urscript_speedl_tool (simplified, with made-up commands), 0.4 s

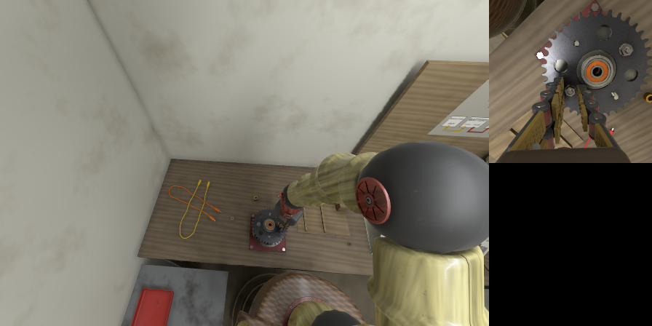R 159 838 262, 0 100 -1, -76 0 65, 19. Base. Camera 976, 0 82 57, 100 0 0

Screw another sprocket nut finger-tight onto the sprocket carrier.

speedl(in_tool([0.002, 0.000, -0.001, 0.00, 0.01, -1.27]), a=5)
rq_move(255)
set_base([0.000, 0.000, 0.000])
